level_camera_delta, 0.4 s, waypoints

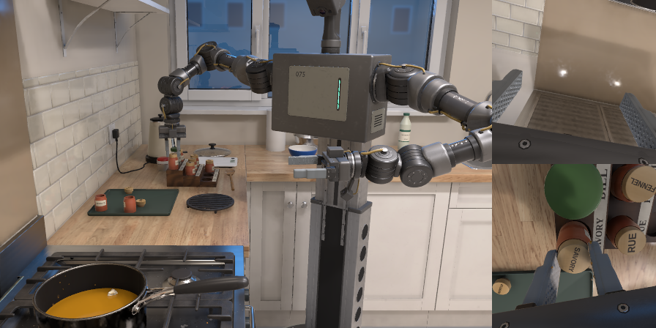R -305 451 1840, 0 100 0, 98 0 20, 33. L 124 287 1051, -100 3 -1, 1 0 -100, 109. Base. Camera 1496, 0 26 97, 100 -1 0

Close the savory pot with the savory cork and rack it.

R501514499500500500487 L501500500500500500500 B500500500
